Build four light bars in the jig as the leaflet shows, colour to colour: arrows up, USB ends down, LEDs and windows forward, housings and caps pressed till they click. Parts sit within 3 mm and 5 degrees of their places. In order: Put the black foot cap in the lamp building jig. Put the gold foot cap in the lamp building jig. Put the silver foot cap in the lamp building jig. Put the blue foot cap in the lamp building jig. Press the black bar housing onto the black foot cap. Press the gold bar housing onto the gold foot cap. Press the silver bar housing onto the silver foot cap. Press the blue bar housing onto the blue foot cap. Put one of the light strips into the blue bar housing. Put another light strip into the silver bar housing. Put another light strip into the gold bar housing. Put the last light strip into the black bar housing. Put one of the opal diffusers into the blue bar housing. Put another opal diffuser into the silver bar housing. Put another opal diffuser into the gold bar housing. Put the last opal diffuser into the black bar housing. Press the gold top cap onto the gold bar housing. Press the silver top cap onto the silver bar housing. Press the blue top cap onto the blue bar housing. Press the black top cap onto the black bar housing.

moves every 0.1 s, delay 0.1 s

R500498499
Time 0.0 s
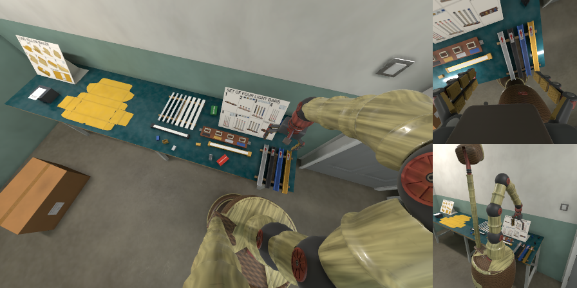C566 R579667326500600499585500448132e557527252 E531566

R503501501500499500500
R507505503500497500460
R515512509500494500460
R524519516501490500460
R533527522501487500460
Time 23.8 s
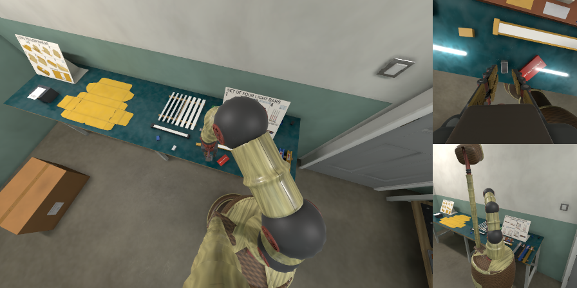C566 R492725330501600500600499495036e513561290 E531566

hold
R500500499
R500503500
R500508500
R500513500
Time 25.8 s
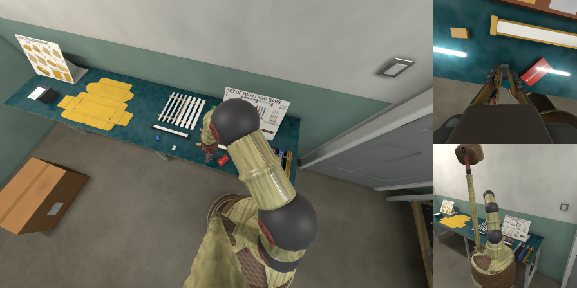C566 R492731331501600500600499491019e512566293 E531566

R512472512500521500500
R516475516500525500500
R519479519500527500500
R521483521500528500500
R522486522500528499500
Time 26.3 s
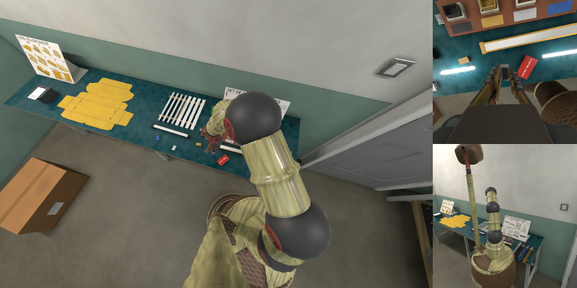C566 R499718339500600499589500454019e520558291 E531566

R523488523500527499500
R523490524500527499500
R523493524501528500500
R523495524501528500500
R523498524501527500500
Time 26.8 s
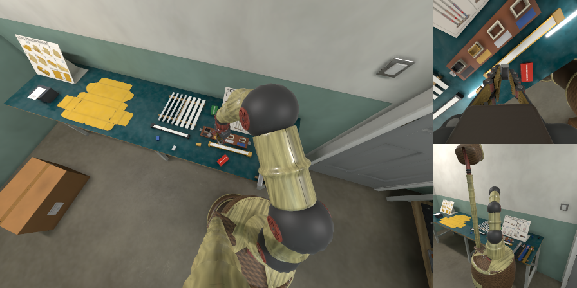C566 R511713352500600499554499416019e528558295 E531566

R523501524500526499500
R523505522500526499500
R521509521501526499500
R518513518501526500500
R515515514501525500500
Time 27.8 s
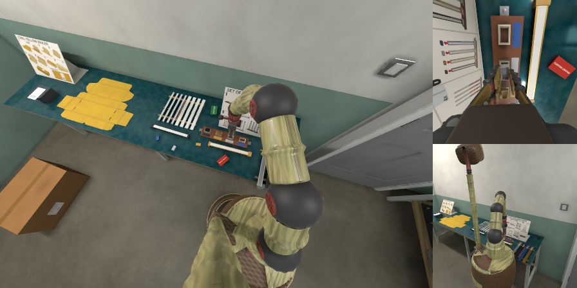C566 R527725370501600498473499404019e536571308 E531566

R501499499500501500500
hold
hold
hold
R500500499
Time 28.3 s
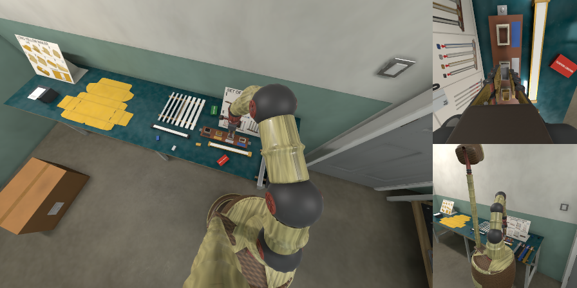C566 R528726370501600499470499405019e536571309 E531566

R499502499
R499504499
R499504499
R500504499
R500503499
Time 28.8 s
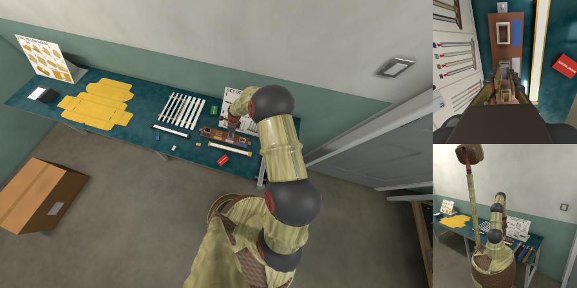C566 R527728370501600499470499404019e536573310 E531566

R501503498
R501503498
R500504499
R500504499
R500504499
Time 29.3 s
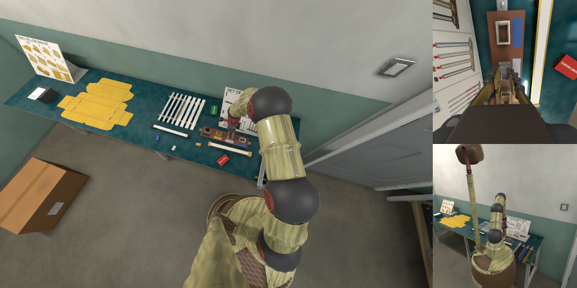C566 R527731370501600499470499404019e536575311 E531566

R500503499
hold
hold
R500498499
hold
hold
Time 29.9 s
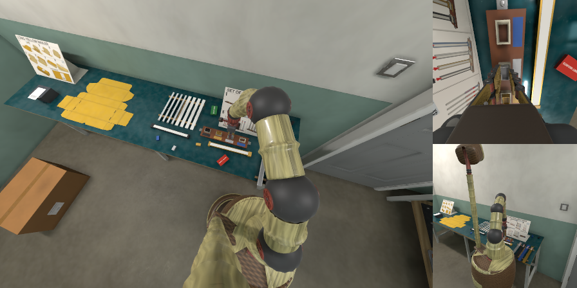C566 R527732370501600499470499404019e535576312 E531566

hold
R500498499500500500513
hold
hold
hold
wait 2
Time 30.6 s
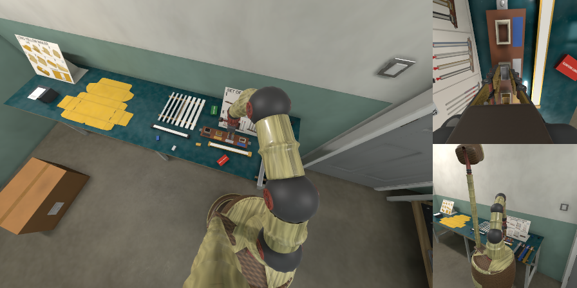C566 R527732370501600498470499404027e535576311 E531566

hold
hold
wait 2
R501495498
R502492498501499500519
R504485497501497501500
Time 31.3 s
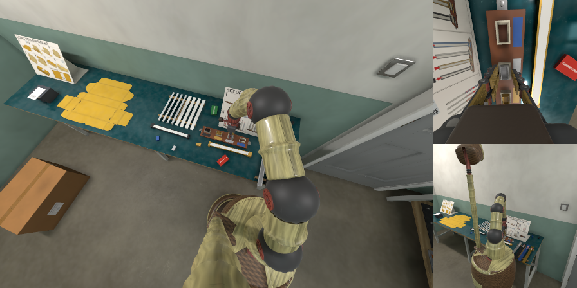C566 R527731370501600499471499404032e536576311 E531566

R506479495500493501500
R510475494500487501500
R514477493499481501500
R519480491499477501500
R522483490499474501500
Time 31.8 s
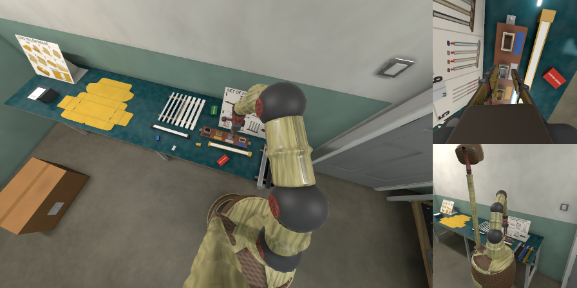C566 R532721368499600499493499400032e539568306 E531566

R525485489499473502500
R527486489499473502500
R528487489500472502500
R528488489500472502500
R529487490500473502500
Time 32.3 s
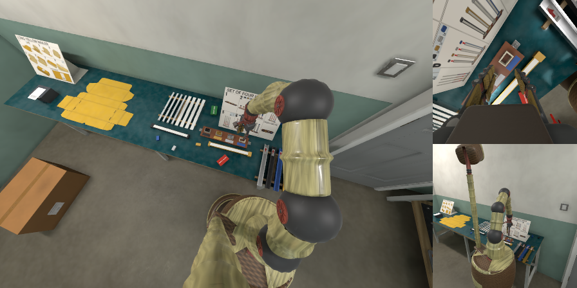C566 R546714363496600497543499410051e548561301 E531566

R530488490500473502500
R530489491501473502500
R531489491502473502500
R531489492502473503500
R531489492502473503500
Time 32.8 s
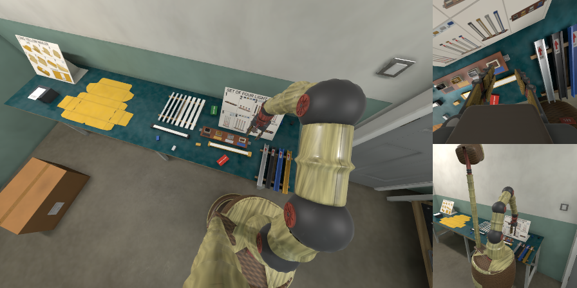C566 R562709358492600496581504442051e557557296 E531566

R531490493502472502500
R530491494503472502500
R530491495503473503500
R531491496503473503500
R532491497504473502500
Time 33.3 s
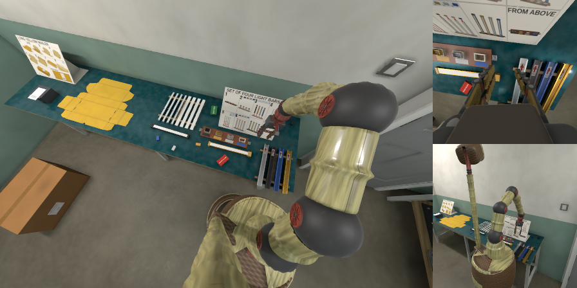C566 R578704355487599496599512489051e567555293 E531566

R531491498505474502500
R530492498505474503500
R530492499505473502500
R529493501506473502500
R529494502507473502500
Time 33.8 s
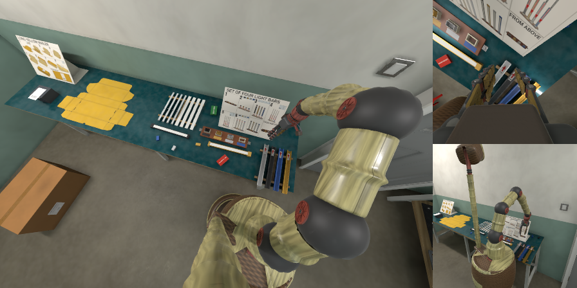C566 R594701355483599498591516539051e576556290 E531566

R529495503507474502500
R528495504507474502500
R527495505507473501500
R527496506507474501500
R529497509508475501500
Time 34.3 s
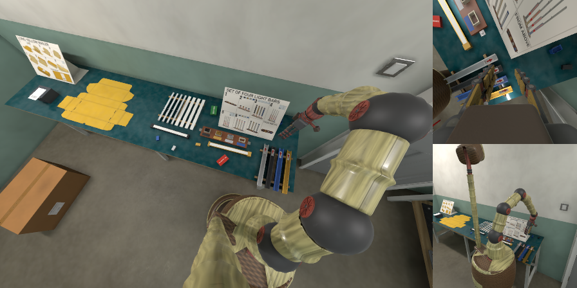C566 R609699358479598501560512579051e585559290 E531566

R532498513508477501500
R536501519507483501500
R539505526505488501500
R537512534504494501500
R531517541503498501500
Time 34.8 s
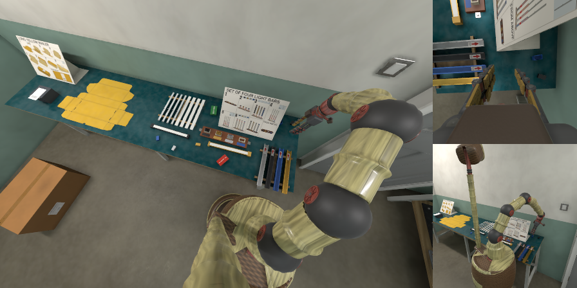C566 R627701369475597505531503595051e596569294 E531566

R518523546502499501500
R505526549502498501500
R492530547501497501500
R484530543501497501500
R482528533502498500500
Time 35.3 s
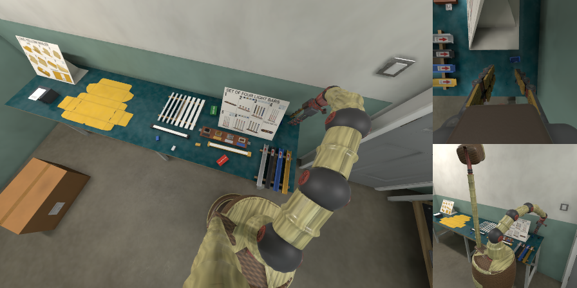C566 R632715394471596505525503597051e603596309 E531566

R484523523502498500500
R490515512502498500500
R495509505501497500500
R498503500
hold
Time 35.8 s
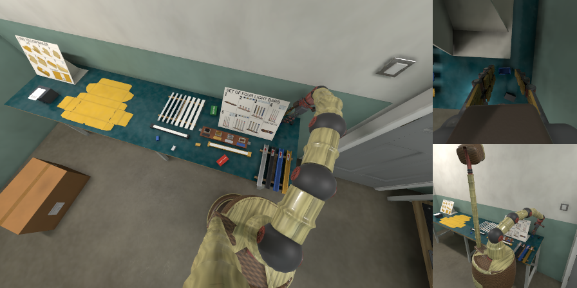C566 R627725403471595504520502598051e601613316 E531566

hold
hold
R499501499501500500500
R499503499
R499508498
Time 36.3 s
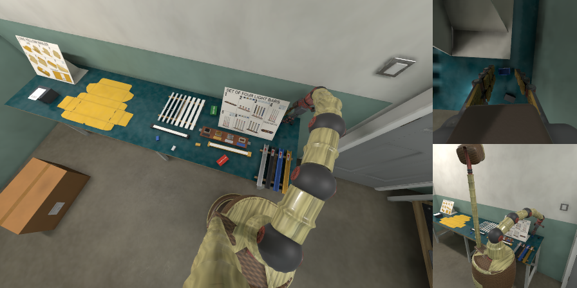C566 R627726403471595505520501598051e601613317 E531566

R499511498501499500500
R498514497
R499513498500499501474
R500510498
R500506498
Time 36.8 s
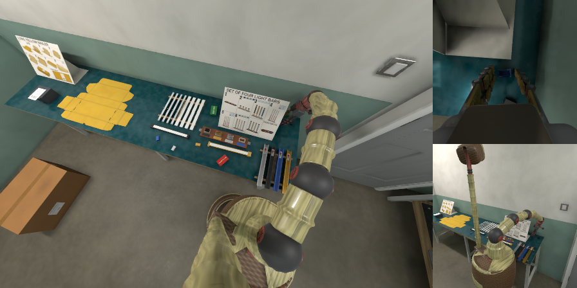C566 R626733403470595505519501598051e601618317 E531566

hold
hold
hold
hold
hold
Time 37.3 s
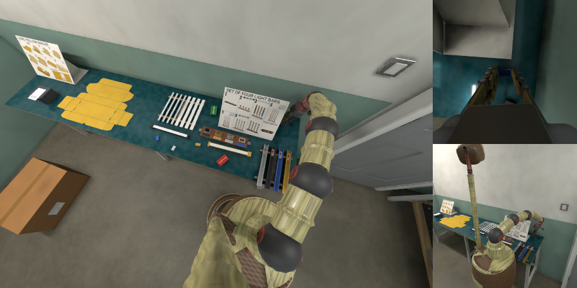C566 R626734403470595505519501598035e601620317 E531566

hold
R500495498
R500492498
R502487497500501499500
R503484493499503498500
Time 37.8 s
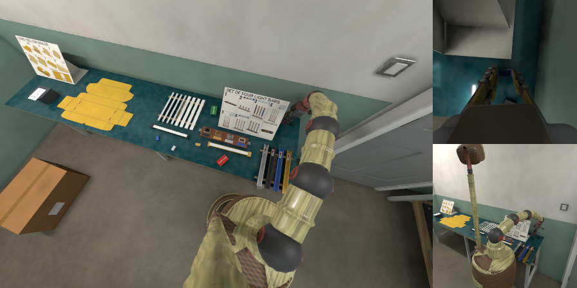C566 R626733403470595505519501598034e601619317 E531566

R508480487497506496500
R512480479495509494500
R517479471493514491500
R518480464491518489500
R516478460491520487500
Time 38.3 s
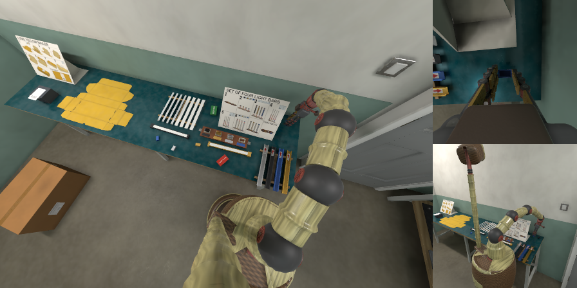C566 R633723391484599500540506591034e599599312 E531566

R511478458492521486500
R504477459495522486500
R498478461496522486500
R491479465498522486500
R485481468501522486500
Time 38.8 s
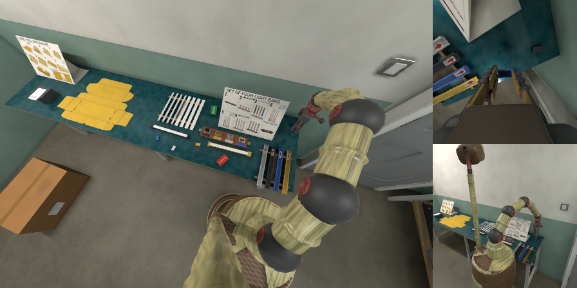C566 R636713372506600494571500570034e593580304 E531566

R477484473505522487500
R469486478507522489500
R460489485510522491500
R454492490512521493500
R447496495513519497500
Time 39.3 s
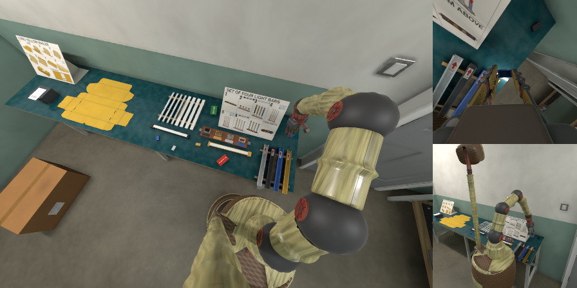C566 R620706361526596501590475535034e577563294 E531566

R443499499514517500500
R441503502514515503500
R439506503514514505500
R439508503512512508500
R439510502510510509500
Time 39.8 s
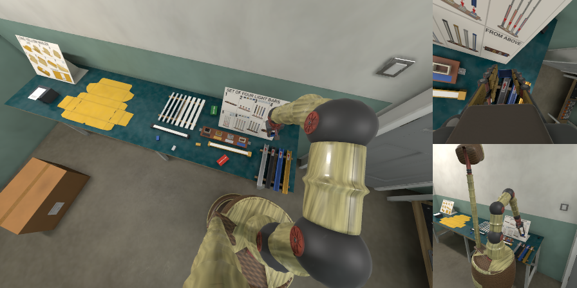C566 R589708362528594517596471501034e560559287 E531566

R440512502509509510500
R441515501507509511500
R444518499506509513500
R449521498505509512500
R461521498503508511500
